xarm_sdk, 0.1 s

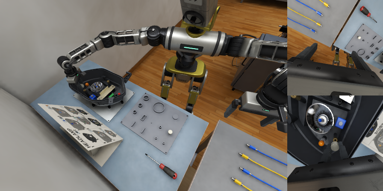R 366 -658 142, -1 0 -100, 96 29 -1, 23. L 459 240 366, 0 0 -100, 0 -100 0, 110. Base. Camera 763 -15 836, -52 -23 -82, -32 94 -7
right.set_servo_cartesian([366.4, -657.9, 141.6, -179.7, -0.1, 106.9])
right.set_gripper_position(181)
left.set_servo_cartesian([459.3, 239.8, 365.6, 180.0, 0.0, 0.0])
left.set_gripper_position(850)
base.move(0.0, 0.0, 0.0)

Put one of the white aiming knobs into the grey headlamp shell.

right.set_servo_cartesian([366.6, -657.2, 138.5, -179.8, -0.1, 106.9])
right.set_gripper_position(0)
left.set_servo_cartesian([459.1, 239.5, 366.1, 180.0, 0.0, 0.0])
